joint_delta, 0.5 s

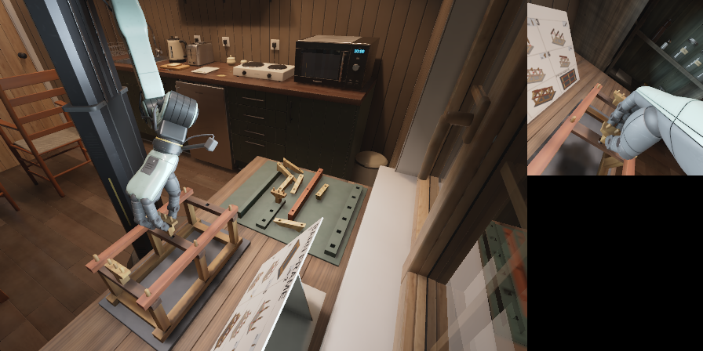R joints 58 17 98 -33 -94 54, 286 -530 166, 0 -2 -100, -52 -86 1, 12, tips 19 38 148, 31 69 150, 7 70 150, -14 45 71. Torso joints 776. Base. Camera 533 -960 594, -1 82 -57, 100 1 -2

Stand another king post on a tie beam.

R500496483501517511488t502521493i498488496m500490496r500501500 B500500500
